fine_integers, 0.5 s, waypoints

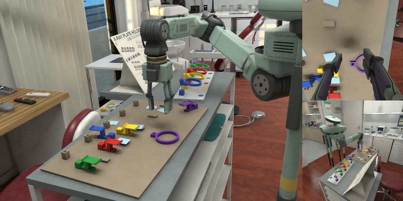R 495 253 94, 1 -1 -100, -95 -31 0, 49. Base. Camera -137 894 468, 67 -64 -37, -71 -70 -7
49468,25341,9430,25421,-18416,138,4920,0,0,0

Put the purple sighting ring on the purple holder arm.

47036,30464,7816,25379,-18579,-36,4920,-20,-20,0
